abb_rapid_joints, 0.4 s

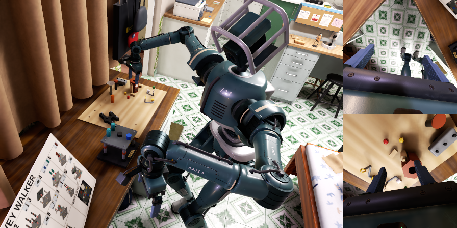R joints 63 102 -82 95 95 -70 -25, 290 -593 117, 1 1 -100, 29 -96 0, 64. L joints 106 53 -95 89 99 -98 36, 495 310 292, 0 0 -100, 0 -100 0, 110. Torso joints 374. Base. Camera 672 685 930, -37 -69 -62, -92 37 15
T_ROB_R: MoveAbsJ [62.7,102.2,-82.2,94.7,94.8,-70.4,-24.8], vmax, fine, tool0;
T_ROB_R: g_MoveTo 63.6;
T_ROB_L: MoveAbsJ [106.0,53.5,-94.7,88.8,99.4,-98.3,35.7], vmax, fine, tool0;
T_ROB_L: g_MoveTo 110.0;
Set_torso [374.1];
Set_base [0.0,0.0,0.0];

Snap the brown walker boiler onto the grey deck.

T_ROB_R: MoveAbsJ [61.5,102.7,-84.1,88.4,97.2,-68.4,-36.8], vmax, fine, tool0;
Set_base [0.0,0.1,0.0];
